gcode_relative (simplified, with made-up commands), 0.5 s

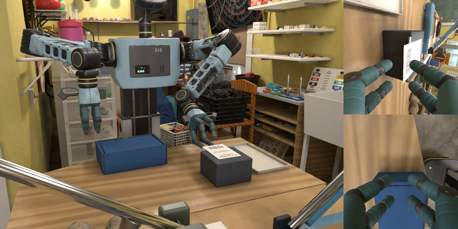R 474 -325 1021, 0 0 -100, -100 0 0, 20, tips 19 -18 131, 19 18 131, -19 18 131, -19 -18 131. L 587 41 965, 88 -3 -47, 47 -2 88, 24, tips 19 20 131, 19 -20 131, -19 -20 131, -19 20 131. Base. Camera 1421 -430 1290, -90 37 -24, 38 93 -1

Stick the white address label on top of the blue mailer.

T1 G91 G1 X-0.4 Y0.1 Z0.2 A0.0 B0.0 C0.0 S20.1
T2 G91 G1 X0.0 Y-0.3 Z-0.6 A0.0 B0.0 C0.0 S24.2
